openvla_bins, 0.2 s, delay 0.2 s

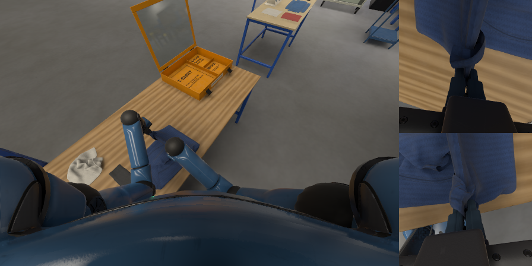R -113 112 735, -7 26 96, 57 -78 26, 8. L -309 -7 803, -3 26 97, -57 79 -23, 8. Base. Head 0 60. Camera 856, 0 -50 -87

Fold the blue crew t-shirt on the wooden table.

128 128 128 128 128 128 18 128 128 128 128 128 128 17 113 138 128 128 128
